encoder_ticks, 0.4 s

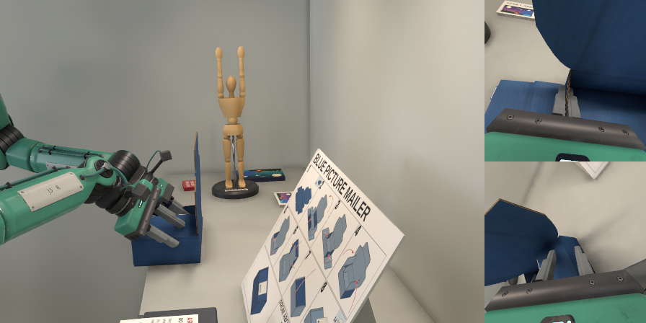R joints 26 23 -65 98 -5 -56 109, 571 -16 844, 71 24 -66, -31 -73 -61, 36. L joints 4 20 -28 94 -6 -43 35, 601 200 793, 76 -7 -64, -9 -100 0, 2. Torso joints 778. Base. Camera 625 -1088 1266, 8 96 -25, 100 -9 -3
2342,2308,1305,3165,1986,1410,3291,36,2092,2280,1726,3114,1977,1563,2445,2,778,0,0,2048

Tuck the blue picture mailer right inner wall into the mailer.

2477,2247,1171,3078,2096,1243,3020,36,2087,2271,1729,3094,1960,1589,2453,0,777,0,0,2048
